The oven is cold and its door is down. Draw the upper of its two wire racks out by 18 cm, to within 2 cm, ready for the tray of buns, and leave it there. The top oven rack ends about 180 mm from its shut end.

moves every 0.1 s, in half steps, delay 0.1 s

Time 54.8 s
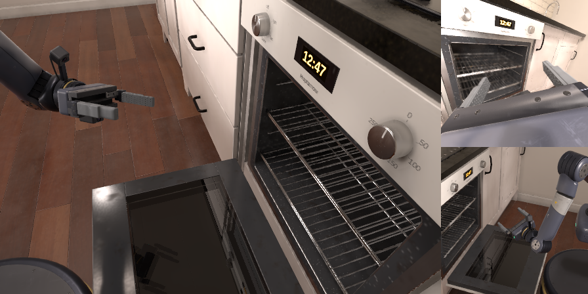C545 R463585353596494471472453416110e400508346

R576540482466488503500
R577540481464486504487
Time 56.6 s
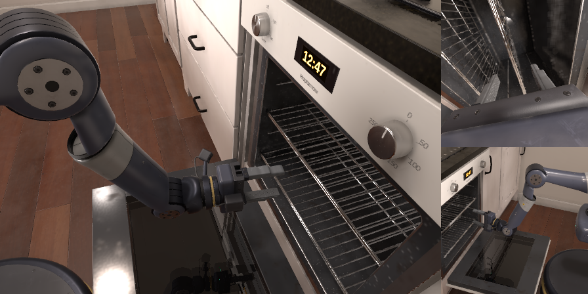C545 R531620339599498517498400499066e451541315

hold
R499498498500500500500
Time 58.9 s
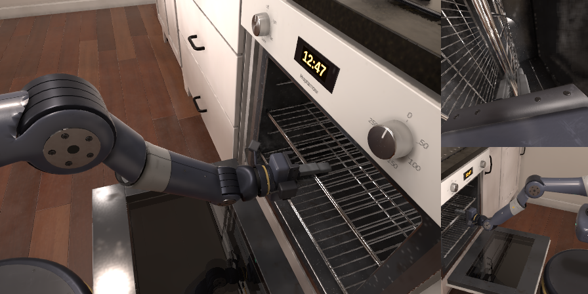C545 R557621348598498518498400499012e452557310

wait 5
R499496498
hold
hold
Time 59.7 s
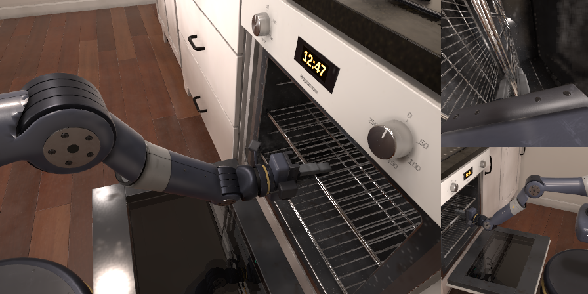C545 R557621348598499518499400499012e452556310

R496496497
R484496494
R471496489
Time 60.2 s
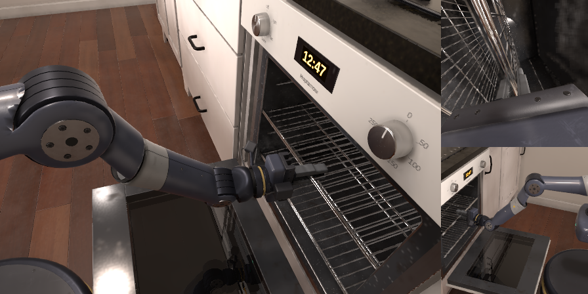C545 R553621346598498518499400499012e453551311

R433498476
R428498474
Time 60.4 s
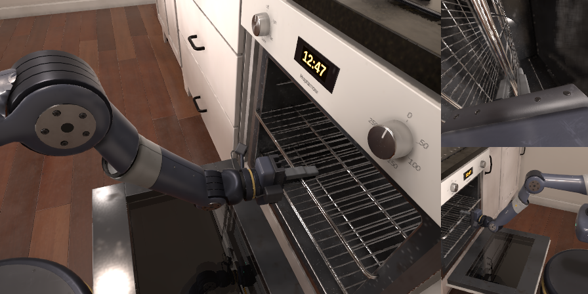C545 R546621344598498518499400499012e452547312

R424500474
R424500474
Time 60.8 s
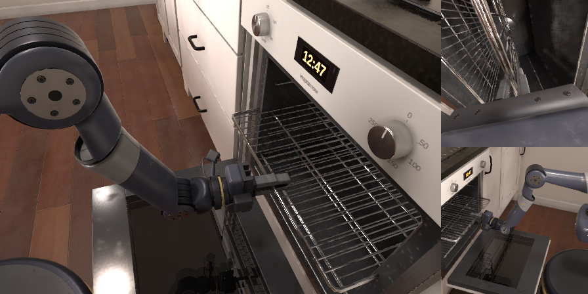C545 R530621339598499518499400499012e451540314

R434502478
R445502482
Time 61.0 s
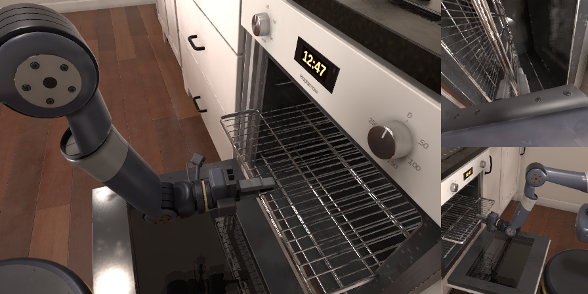C545 R522621336598499518499400499012e450538316

R459502488
R472502493
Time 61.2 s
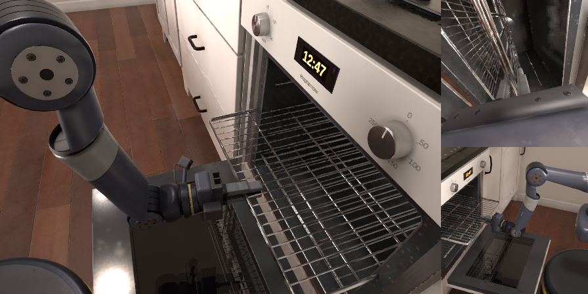C545 R517621334598499518499400499012e449537317

hold
R494502501
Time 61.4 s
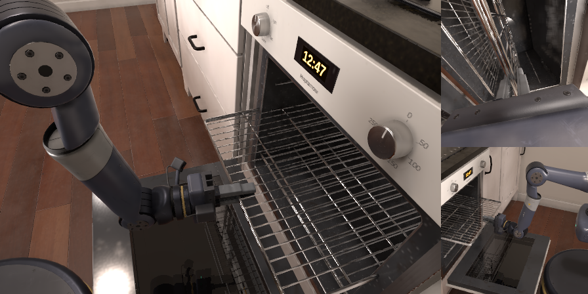C545 R515621334598499518499400499012e449537317

hold
hold
R499498498500500500500
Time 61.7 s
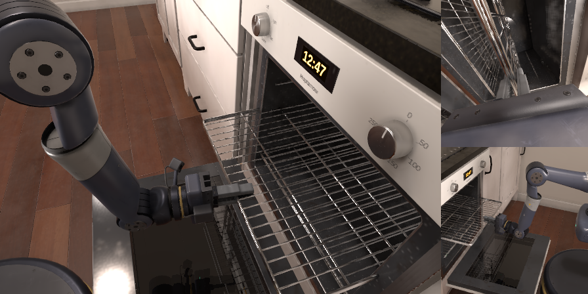C545 R515621333598499518499400499012e449537317

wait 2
R500498500
R500498500500500500519
hold
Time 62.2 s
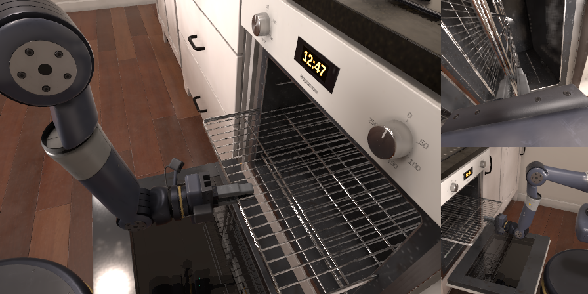C545 R515621333598499518499400500012e449537317

hold
hold
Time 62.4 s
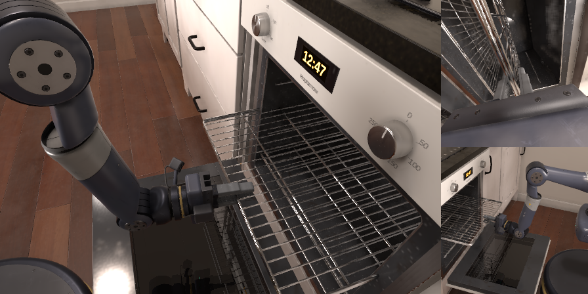C545 R515620334598499518499400500028e449537317

R496500497500500500540
R484500494499500498540
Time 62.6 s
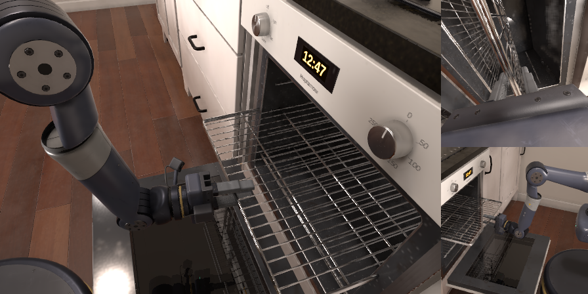C545 R515620334598499518499400500035e449537317

R467500491499502498538
R449498486
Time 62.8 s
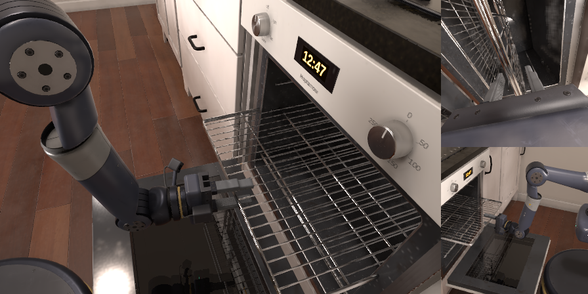C545 R512621333598498518498400500053e448537318

R437496479502500499500
R435492475
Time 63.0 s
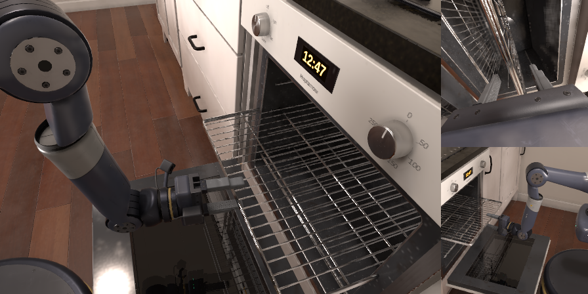C545 R506621331598498517498400500071e447537320

R435490475
R447490481
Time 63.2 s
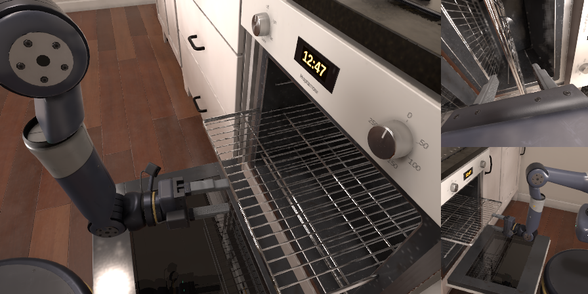C545 R499620329598498518498400500076e445536322

R463490487
R481494492
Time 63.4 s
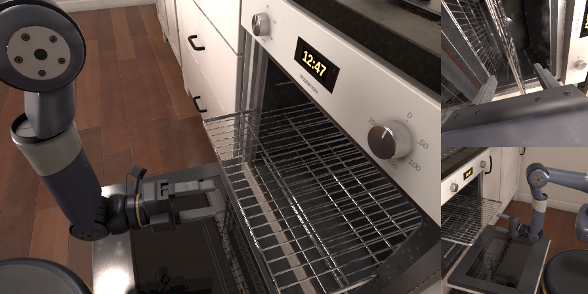C545 R494619327598498518498400500078e444536323

R491496495
hold
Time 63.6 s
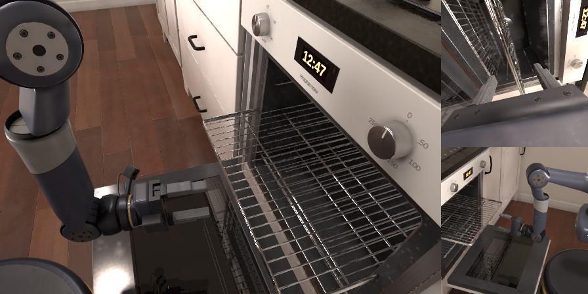C545 R492619327598498517498400500078e444536324

hold
hold
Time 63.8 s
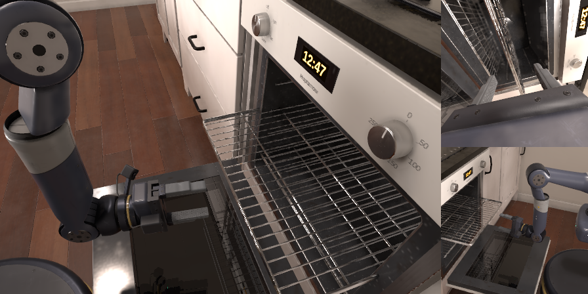C545 R492618327598498517498400500078e444536324

hold
hold
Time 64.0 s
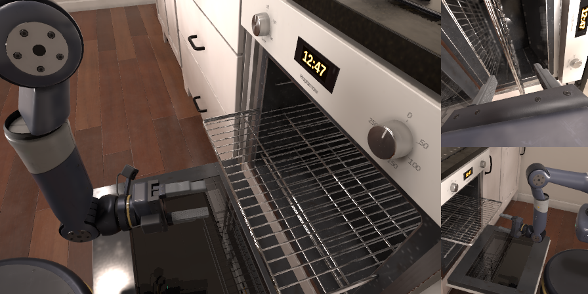C545 R492618327598498517498400500078e444536324

hold
hold
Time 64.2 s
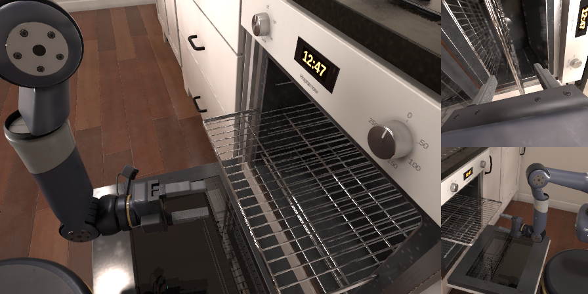C545 R492618327598498517498400500078e444536324

hold
hold
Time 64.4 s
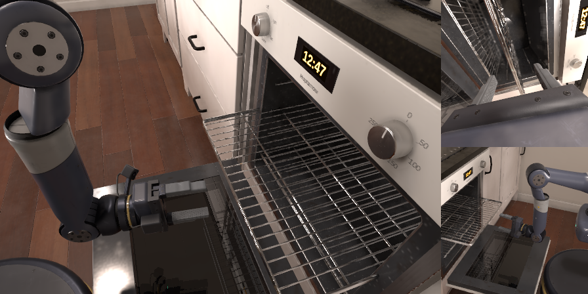C545 R492618327598498517498400500078e444536324

done
